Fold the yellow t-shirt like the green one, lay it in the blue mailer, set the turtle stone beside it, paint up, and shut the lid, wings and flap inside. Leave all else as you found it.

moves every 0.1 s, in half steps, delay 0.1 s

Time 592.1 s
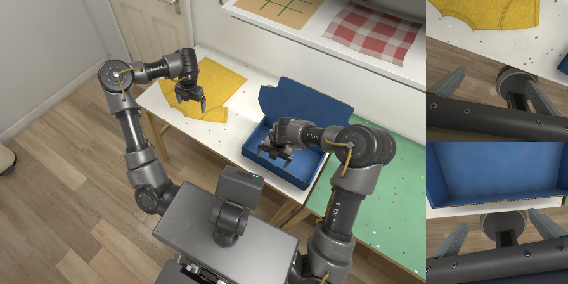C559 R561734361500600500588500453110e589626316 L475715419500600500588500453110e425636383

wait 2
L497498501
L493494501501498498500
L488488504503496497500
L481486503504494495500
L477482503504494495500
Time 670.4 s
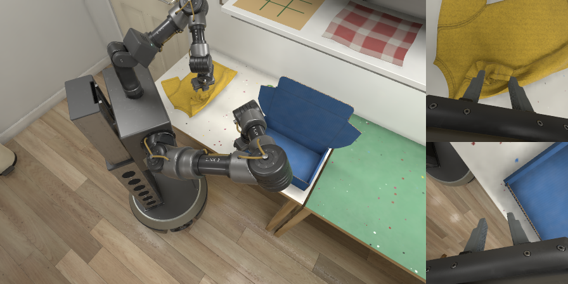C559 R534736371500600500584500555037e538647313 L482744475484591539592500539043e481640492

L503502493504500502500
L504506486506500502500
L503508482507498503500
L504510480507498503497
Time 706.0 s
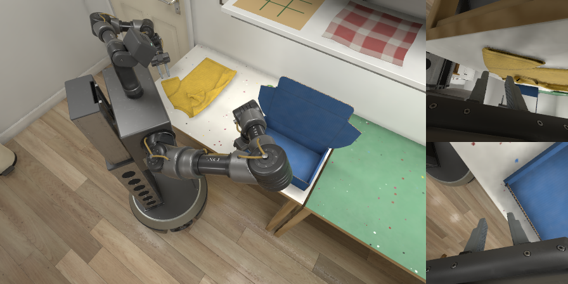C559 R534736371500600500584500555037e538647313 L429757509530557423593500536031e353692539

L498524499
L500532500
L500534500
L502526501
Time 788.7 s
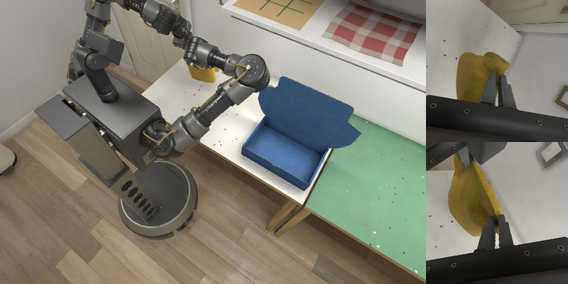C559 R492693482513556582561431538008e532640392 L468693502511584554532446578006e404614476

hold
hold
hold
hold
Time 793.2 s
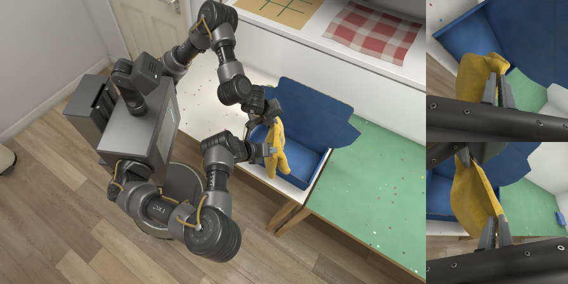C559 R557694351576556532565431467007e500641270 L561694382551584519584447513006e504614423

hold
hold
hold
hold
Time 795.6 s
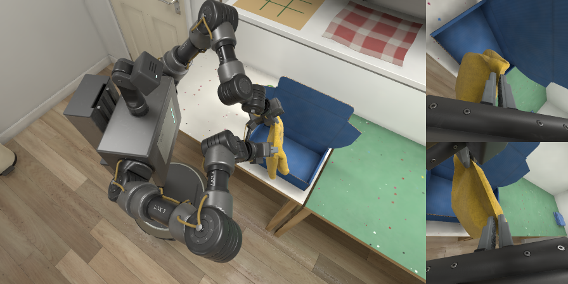C559 R555693351577556532564430467007e500640270 L560693382551584519583446513006e504614423

hold
hold
hold
hold
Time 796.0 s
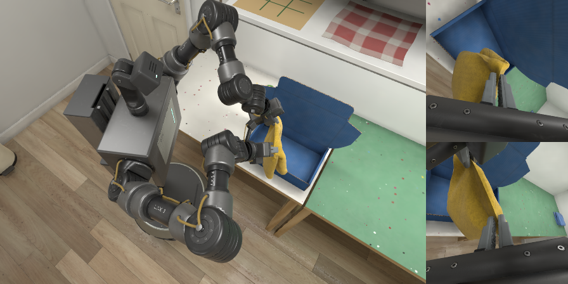C559 R555693351577556532564430467007e500640270 L560693382551584519583446513006e504614423

hold
hold
hold
hold
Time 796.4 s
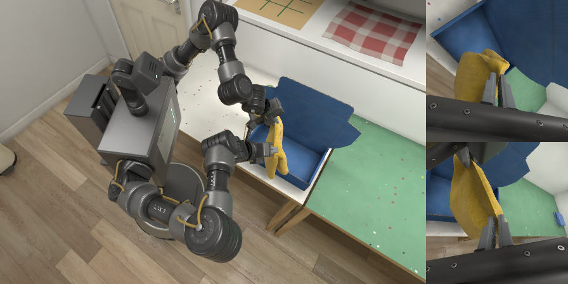C559 R556693351577556532564430467007e500640270 L560693382551584519583446513006e504614423

hold
hold
hold
hold
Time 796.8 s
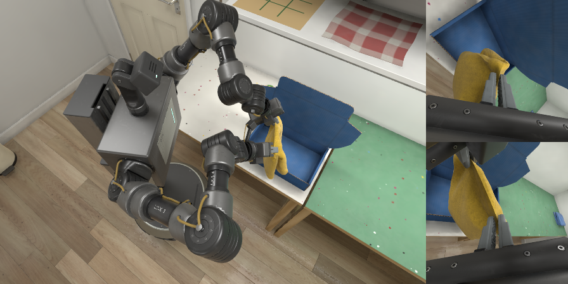C559 R556693351577556532564430467007e500640270 L560693382551584519583446513006e504614423

hold
R504500500500502500500 L506498500500502500500
R511500500502504501500 L515498500501504503500
R516500502502506501500 L523500501501506503500
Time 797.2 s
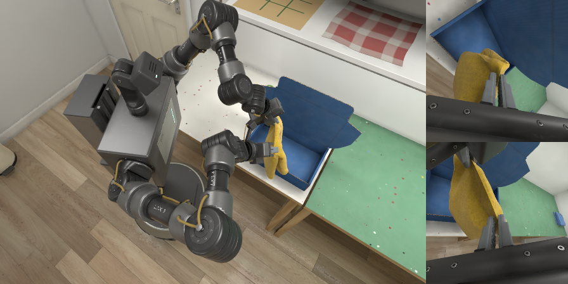C559 R556693351577556531564431466007e500641270 L561693382551584518584447512006e504614423

R518500503500508500500 L530500501501506503500
R521500502500510500500 L534500501501508503500
R523498503501510498500 L537500500501508503500
R527500503501512498500 L539500501501510503500
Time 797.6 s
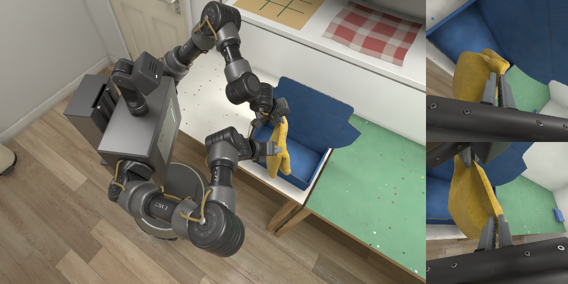C559 R560693352578556527562431463007e502640275 L567693382550585517585448508006e507616424

R529500503500512500500 L541500500502510505500
R530500506502512501500 L544500503502510505500
R532500507503512499500 L545500501503510503500
R532500507501512498500 L545500501503510503500
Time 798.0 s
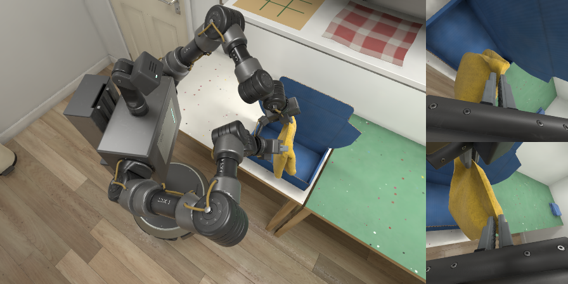C559 R567693353581555520558431456007e505640280 L577693382548587514587452500006e511619423

R532500507501512498500 L545498501503512503500
R531500509503512499500 L546498504503512503500
R531500509503512499500 L546500504503510503500
R531500509500512500500 L544500503503508503500e523526492
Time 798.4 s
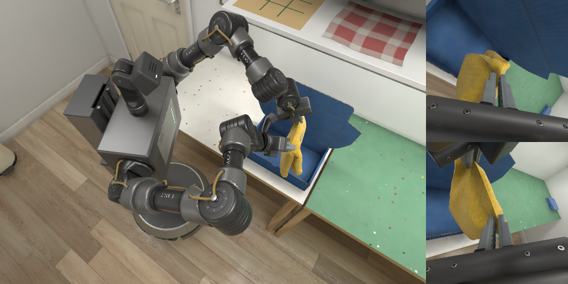C559 R574693355583555514554432451007e508641287 L587693383546588512589454492006e514623421

R530500510500510500500 L542502504503508503500
R528500511501510498500 L541502506503508503500
R528502511501508498500 L538502507503508503500
R526504511501508498500e507500531 L536502506503508503500
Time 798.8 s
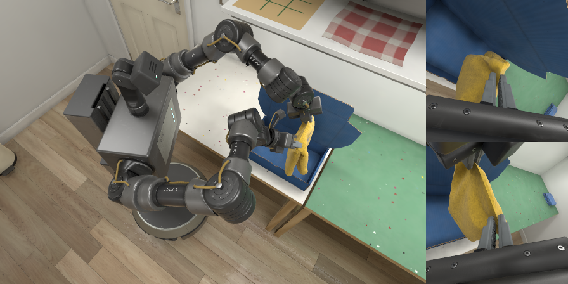C559 R579693357583555509550432447007e511641294 L594693384544589512589457487006e518628418

R526506511502508496500 L534506506504506502500e521532487
R523506512500506496500 L532506507502504501500
R521506511499506497500 L529508508502504501500
R520506510499506497500 L527506507504504502500
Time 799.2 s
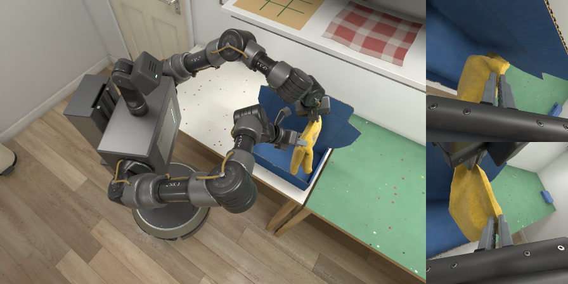C559 R585695359585553505546431445007e512642300 L601694385543590511590459483006e521634415

R516506509499506497500 L522506505504504502500
R514506508501504498500 L520504504502504501500e512524488
R512504507501504498500 L517506505e515526489
R512504507 L515504506502502501500e508520490
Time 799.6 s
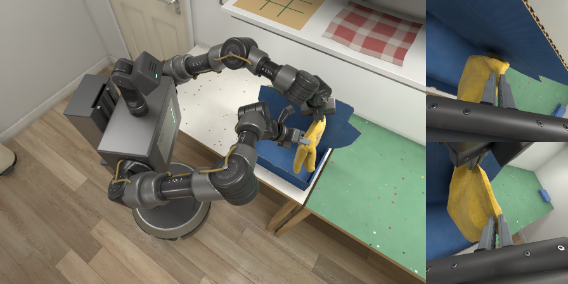C559 R588696361585552502544430443007e514644304 L606696386542590512589461479006e524639412

R508504506499502497500 L511504505
hold
hold
hold
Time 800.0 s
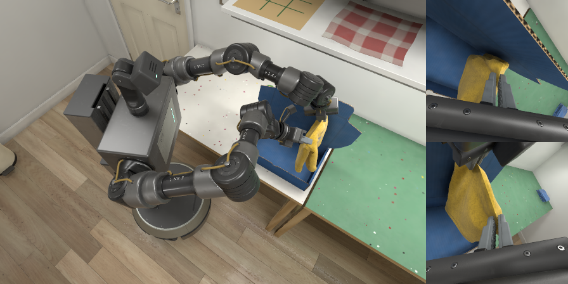C559 R590697362586551500542430443007e514644305 L608697387542590512589461478006e524640411

hold
hold
hold
hold
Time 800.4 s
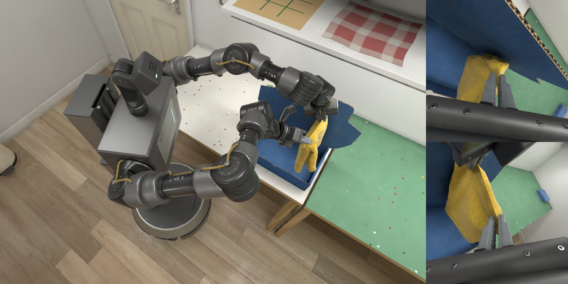C559 R590697362586551500542430443007e514644305 L608697387542590512589461478006e524640411

hold
hold
hold
R500504500 L500506500
